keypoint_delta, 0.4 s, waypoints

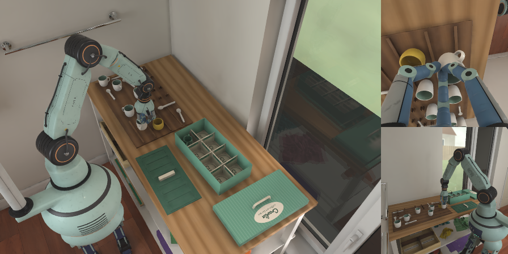R -240 1170 1124, -11 99 1, -99 -11 12, 1, tips 0 -15 145, 5 -1 146, -5 -1 146. Base. Camera 1274, 0 73 68, 100 0 0

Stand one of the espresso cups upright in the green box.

R538439485515502497489499513t500516491i475489480m525490481
